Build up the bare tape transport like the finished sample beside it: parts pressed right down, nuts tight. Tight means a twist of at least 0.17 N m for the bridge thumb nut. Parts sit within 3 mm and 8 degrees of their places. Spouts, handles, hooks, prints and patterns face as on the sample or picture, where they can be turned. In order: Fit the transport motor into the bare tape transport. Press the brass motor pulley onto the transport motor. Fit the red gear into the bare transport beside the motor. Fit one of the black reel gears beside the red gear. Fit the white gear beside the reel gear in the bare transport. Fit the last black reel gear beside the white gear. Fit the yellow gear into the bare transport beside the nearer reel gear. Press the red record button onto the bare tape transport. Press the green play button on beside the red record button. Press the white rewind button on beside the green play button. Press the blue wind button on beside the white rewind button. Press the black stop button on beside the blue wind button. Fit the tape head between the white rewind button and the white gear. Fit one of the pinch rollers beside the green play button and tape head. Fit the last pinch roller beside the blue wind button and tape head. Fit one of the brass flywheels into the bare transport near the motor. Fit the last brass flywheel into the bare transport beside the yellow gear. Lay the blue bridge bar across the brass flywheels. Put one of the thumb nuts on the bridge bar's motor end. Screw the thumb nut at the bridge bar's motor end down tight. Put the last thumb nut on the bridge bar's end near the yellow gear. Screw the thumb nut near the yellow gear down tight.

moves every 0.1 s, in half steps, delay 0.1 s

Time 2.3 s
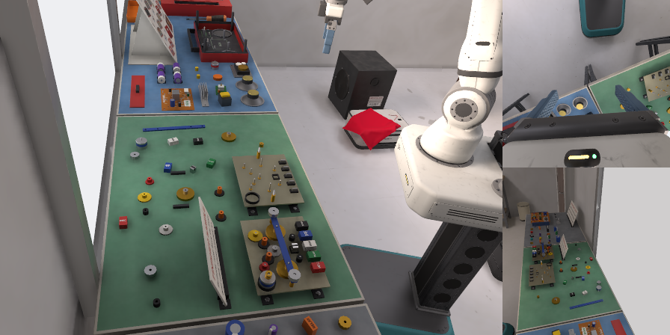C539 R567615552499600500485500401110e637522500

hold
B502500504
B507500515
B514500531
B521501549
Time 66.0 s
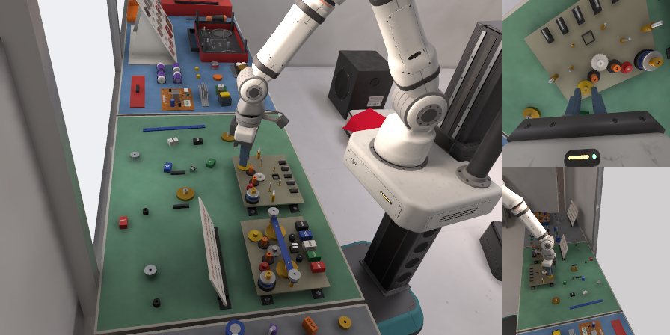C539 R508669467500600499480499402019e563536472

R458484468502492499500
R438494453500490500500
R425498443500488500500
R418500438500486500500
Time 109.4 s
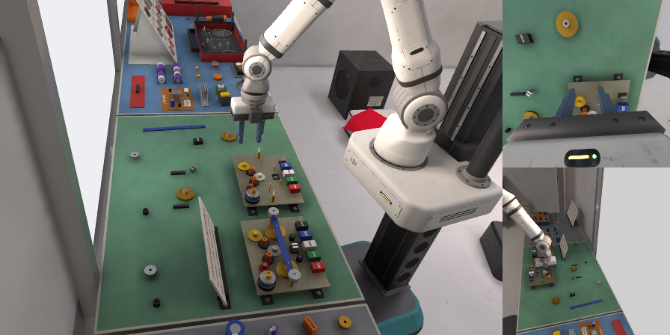C539 R509663483501600499597500524041e570532480

R411508546500498500500
R410514544500496500500
R413520545
R418524542501498502500
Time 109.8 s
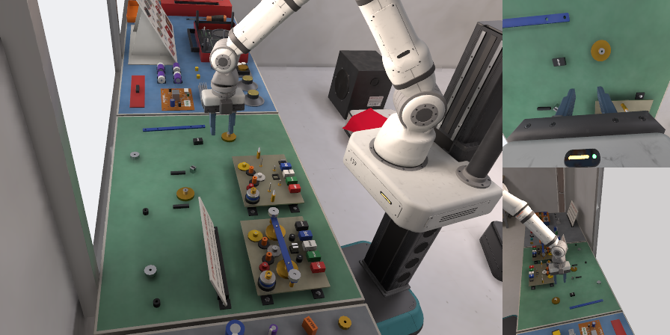C539 R492664491501600499597499526041e557540485

R432528534501498502500
R446528526
R466526517501498502500
R482522510
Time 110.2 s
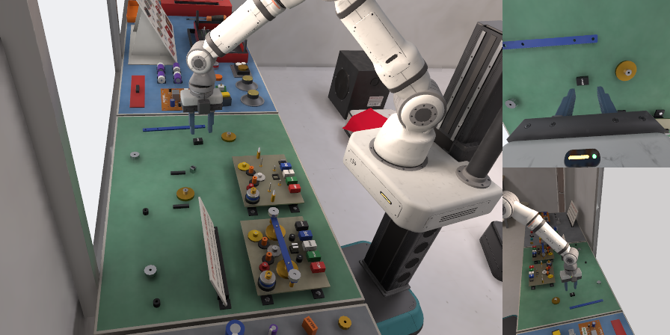C539 R475671499501600500596500528041e546551489

R493516505
R496510502
R500506500
hold
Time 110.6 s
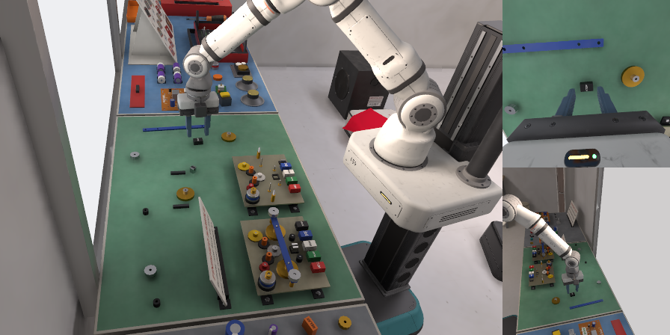C539 R474674500500600500596500528041e543554490

hold
hold
R500506500
R500512500
R503518501
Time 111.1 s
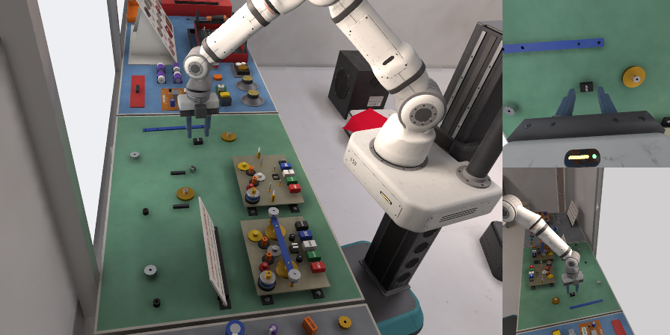C539 R474675500500600500596500528041e543554490

R503520501
R501520502
R500518500
R500514500
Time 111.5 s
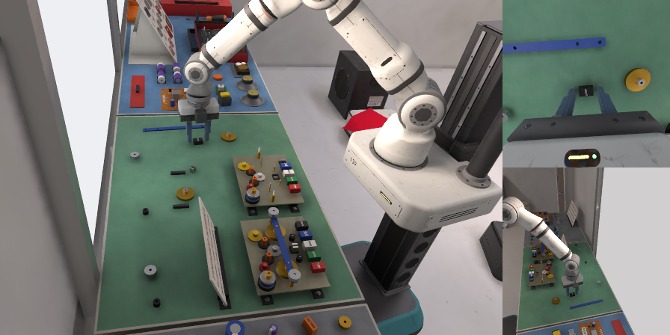C539 R474680501500600500596500528041e541556490

R502508499
R500502500
R500500500
R500500500500500500460
hold
